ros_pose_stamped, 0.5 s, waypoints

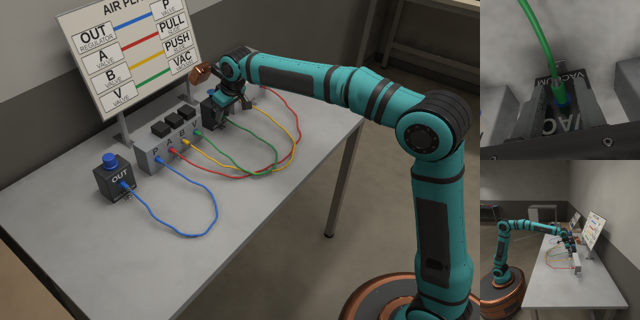R 881 -31 918, 30 0 -95, -1 100 0, 33. Camera 174 725 1697, 47 -55 -69, -77 -64 -1
pose: {position: {x: 0.8812, y: -0.0307, z: 0.9185}, orientation: {x: -0.005, y: 0.989, z: 0.000, w: 0.151}}
gripper: {position: 0.0326}

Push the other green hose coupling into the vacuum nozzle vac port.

pose: {position: {x: 0.8675, y: -0.0310, z: 0.9556}, orientation: {x: -0.005, y: 0.989, z: 0.000, w: 0.150}}
